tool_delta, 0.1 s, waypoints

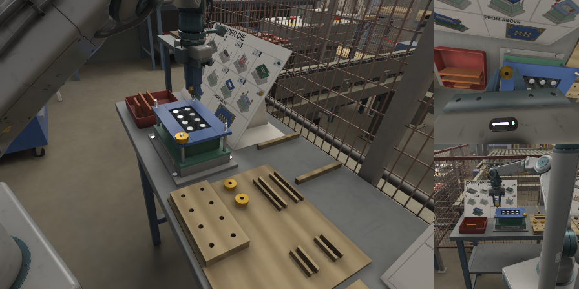R -59 288 693, -1 100 0, 63 1 -78, 27. Base. Camera 427, 2 57 82, 100 -3 0

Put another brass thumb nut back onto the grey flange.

R500500512499501501491 B500500500
